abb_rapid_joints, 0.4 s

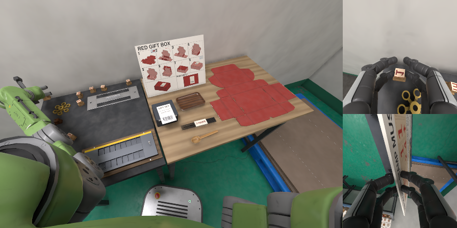R joints 101 -10 89 56 123 153 -13, 22 -666 1004, 5 -37 -93, 85 50 -16, 0, tips 18 -7 145, 18 7 146, -18 7 146, -18 -6 146. L joints 61 33 43 23 39 -58 75, 520 820 915, 63 50 -59, 62 -79 -1, 11, tips 18 14 146, 18 -13 146, -18 -19 147, -18 19 148. Torso joints 617. Base. Head 8 55. Camera 103 10 1453, 57 8 -82, 14 -99 0
T_ROB_R: MoveAbsJ [100.7,-9.7,89.4,56.0,123.1,152.8,-12.6], vmax, fine, tool0;
T_ROB_R: g_MoveTo 0.0;
T_ROB_R: Set_thumb [18.5,-6.6,145.4];
T_ROB_R: Set_index [18.4,7.2,145.9];
T_ROB_R: Set_middle [-18.4,7.4,146.0];
T_ROB_R: Set_ring [-18.4,-6.3,145.8];
T_ROB_L: MoveAbsJ [60.5,32.8,42.8,22.9,38.9,-57.6,75.2], vmax, fine, tool0;
T_ROB_L: g_MoveTo 11.4;
T_ROB_L: Set_thumb [18.4,14.4,146.3];
T_ROB_L: Set_index [18.4,-13.0,145.6];
T_ROB_L: Set_middle [-18.4,-18.7,147.3];
T_ROB_L: Set_ring [-18.4,18.8,147.5];
Set_torso [617.2];
Set_base [0.0,0.0,0.0];
Set_head [8.0,54.9];

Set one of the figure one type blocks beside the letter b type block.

T_ROB_R: MoveAbsJ [100.6,-9.8,89.7,56.1,122.8,152.9,-12.7], vmax, fine, tool0;
T_ROB_R: g_MoveTo 0.5;
T_ROB_R: Set_thumb [18.4,18.0,129.6];
T_ROB_R: Set_index [18.4,-29.0,121.2];
T_ROB_R: Set_middle [-18.4,-26.8,124.7];
T_ROB_R: Set_ring [-18.4,31.6,115.8];
T_ROB_L: MoveAbsJ [63.4,15.2,60.6,29.6,55.1,-80.2,69.5], vmax, fine, tool0;
T_ROB_L: g_MoveTo 15.3;
T_ROB_L: Set_thumb [18.4,15.8,146.9];
T_ROB_L: Set_index [18.4,-15.7,146.4];
T_ROB_L: Set_middle [-18.4,-13.3,146.3];
T_ROB_L: Set_ring [-18.4,13.5,146.4];
Set_base [0.0,-0.1,0.0];
